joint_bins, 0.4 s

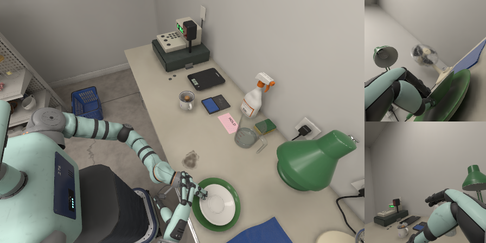R joints 26 55 13 134 106 -57 67, 400 -159 310, 3 93 -38, 89 14 43, 81, tips 13 -10 103, 18 89 104, 3 90 105. L joints 53 11 -58 89 -7 -38 71, 515 -183 45, 51 -51 -69, -49 49 -73, 0, tips 13 -28 103, 17 -37 103, 4 -37 104. Torso joints 253. Camera 395 -272 757, 21 54 -82, 92 -39 -2

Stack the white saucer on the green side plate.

128 128 128 128 128 128 128 255 128 128 128 128 128 128 128 128 128 123 128 128 127 122 132 128 0 128 128 128 128 127 129 128 128 128 128
